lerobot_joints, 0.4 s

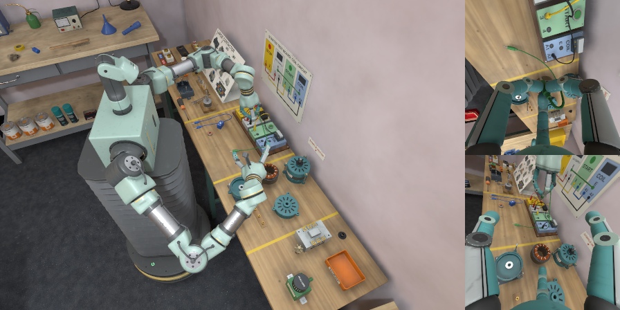R joints 46 43 -34 107 -94 72 -143, 503 -86 302, 15 93 -34, 97 -20 -11, 142, tips 0 -82 147, 71 41 147, -71 41 147. L joints 86 44 -78 105 -133 111 61, 529 204 247, 18 -8 -98, 80 59 10, 8, tips 0 14 133, 6 -3 137, -13 -6 133. Torso joints 418. Base. Camera 370 -792 1220, 4 62 -78, 100 -7 0
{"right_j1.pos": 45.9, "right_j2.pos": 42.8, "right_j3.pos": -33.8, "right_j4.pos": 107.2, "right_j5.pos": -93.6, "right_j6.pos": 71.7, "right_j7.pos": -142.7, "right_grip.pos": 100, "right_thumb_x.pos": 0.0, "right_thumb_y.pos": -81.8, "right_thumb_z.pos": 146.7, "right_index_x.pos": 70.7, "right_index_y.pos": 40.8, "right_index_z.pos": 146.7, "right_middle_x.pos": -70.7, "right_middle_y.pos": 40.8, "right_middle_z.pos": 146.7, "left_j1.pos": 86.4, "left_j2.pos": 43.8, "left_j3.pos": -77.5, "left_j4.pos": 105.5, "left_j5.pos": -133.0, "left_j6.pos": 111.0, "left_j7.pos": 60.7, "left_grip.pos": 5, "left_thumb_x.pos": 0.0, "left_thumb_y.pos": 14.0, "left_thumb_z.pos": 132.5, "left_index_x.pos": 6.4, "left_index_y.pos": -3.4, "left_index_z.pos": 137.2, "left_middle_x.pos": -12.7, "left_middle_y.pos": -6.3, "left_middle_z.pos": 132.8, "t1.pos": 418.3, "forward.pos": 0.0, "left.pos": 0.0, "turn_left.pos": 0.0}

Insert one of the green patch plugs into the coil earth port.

{"right_j1.pos": 45.9, "right_j2.pos": 42.8, "right_j3.pos": -33.8, "right_j4.pos": 107.2, "right_j5.pos": -93.6, "right_j6.pos": 71.7, "right_j7.pos": -142.7, "right_grip.pos": 100, "right_thumb_x.pos": 0.0, "right_thumb_y.pos": -81.8, "right_thumb_z.pos": 146.7, "right_index_x.pos": 70.7, "right_index_y.pos": 40.8, "right_index_z.pos": 146.8, "right_middle_x.pos": -70.7, "right_middle_y.pos": 40.8, "right_middle_z.pos": 146.8, "left_j1.pos": 74.9, "left_j2.pos": 39.0, "left_j3.pos": -76.5, "left_j4.pos": 88.6, "left_j5.pos": -139.0, "left_j6.pos": 94.2, "left_j7.pos": 59.9, "left_grip.pos": 0, "left_thumb_x.pos": 0.0, "left_thumb_y.pos": 2.2, "left_thumb_z.pos": 123.4, "left_index_x.pos": 1.0, "left_index_y.pos": -0.2, "left_index_z.pos": 133.2, "left_middle_x.pos": 0.0, "left_middle_y.pos": 6.0, "left_middle_z.pos": 119.6, "t1.pos": 418.3, "forward.pos": 0.1, "left.pos": -0.1, "turn_left.pos": 0.0}
